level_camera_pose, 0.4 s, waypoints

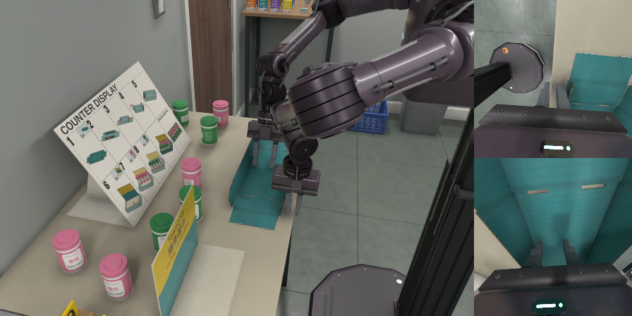R 77 696 990, -10 93 -36, 97 0 -26, 40. L 141 695 778, 0 100 0, -97 0 26, 12. Base. Camera 712, 0 57 82, 100 0 0
R519674497490593464597500474040 L535674444500600500403500526012 B500500500

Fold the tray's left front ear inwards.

R520677497491593464597500474040 L521674455500600501403500525013 B500499500
